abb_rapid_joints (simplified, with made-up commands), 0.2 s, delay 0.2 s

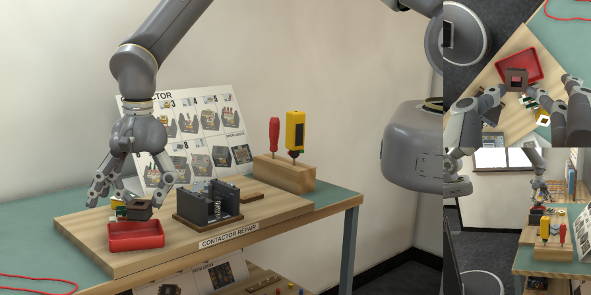R joints 18 50 25 96 -43 47 -4, 640 3 964, 0 -1 -100, 97 25 0, 36, tips 0 -33 175, 30 96 176, 0 26 177, -30 95 176. Torso joints 912. Base. Camera 102 807 1321, 39 -88 -25, -91 -41 1
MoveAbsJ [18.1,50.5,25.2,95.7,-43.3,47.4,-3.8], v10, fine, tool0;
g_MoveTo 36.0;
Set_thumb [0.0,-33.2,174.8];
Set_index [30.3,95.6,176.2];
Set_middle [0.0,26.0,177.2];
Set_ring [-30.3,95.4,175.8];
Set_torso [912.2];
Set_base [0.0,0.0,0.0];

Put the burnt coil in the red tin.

MoveAbsJ [16.6,52.5,25.4,93.7,-44.3,47.3,-5.8], v40, fine, tool0;
g_MoveTo 21.1;
Set_thumb [0.0,-4.0,164.2];
Set_index [30.3,95.2,176.3];
Set_middle [0.0,-18.9,155.0];
Set_ring [-30.3,95.0,176.0];
